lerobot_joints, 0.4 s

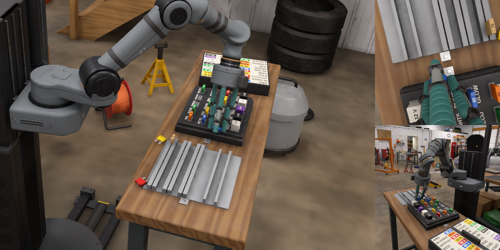R joints 14 -40 39 82 -44 87 78, 578 39 62, -6 -37 -93, -93 -32 19, 35. Torso joints 733. Base. Camera 499 -1274 927, -1 83 -55, 99 8 11
{"j1.pos": 14.1, "j2.pos": -40.4, "j3.pos": 39.4, "j4.pos": 81.5, "j5.pos": -44.3, "j6.pos": 87.0, "j7.pos": 77.9, "grip.pos": 27, "t1.pos": 733.0, "forward.pos": 0.0, "left.pos": 0.0, "turn_left.pos": 0.0}

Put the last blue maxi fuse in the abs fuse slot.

{"j1.pos": 13.6, "j2.pos": -39.7, "j3.pos": 36.4, "j4.pos": 80.3, "j5.pos": -42.5, "j6.pos": 88.8, "j7.pos": 72.7, "grip.pos": 20, "t1.pos": 733.1, "forward.pos": 0.0, "left.pos": 0.1, "turn_left.pos": 0.0}
